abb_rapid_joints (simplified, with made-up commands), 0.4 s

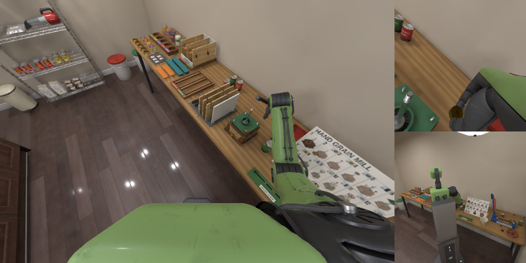R joints 25 25 87 -84 38, 587 -391 226, 0 0 -100, 73 -69 0, 10, tips 16 28 124, 16 61 125, 7 45 63, -10 43 56. Torso joints 922. Base. Head 0 58. Camera 120 0 803, 53 0 -85, 0 -100 0
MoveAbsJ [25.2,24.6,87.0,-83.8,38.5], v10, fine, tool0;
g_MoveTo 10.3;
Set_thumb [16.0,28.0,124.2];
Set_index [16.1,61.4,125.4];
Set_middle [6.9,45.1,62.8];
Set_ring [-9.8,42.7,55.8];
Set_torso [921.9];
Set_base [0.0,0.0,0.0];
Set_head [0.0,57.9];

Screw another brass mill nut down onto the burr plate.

MoveAbsJ [26.1,22.0,76.6,-72.5,33.9], v150, fine, tool0;
g_MoveTo 0.0;
Set_thumb [17.2,39.0,121.0];
Set_index [17.6,50.6,122.2];
Set_middle [6.8,45.2,62.7];
Set_ring [-9.8,42.7,55.7];
Set_base [0.1,0.0,0.0];
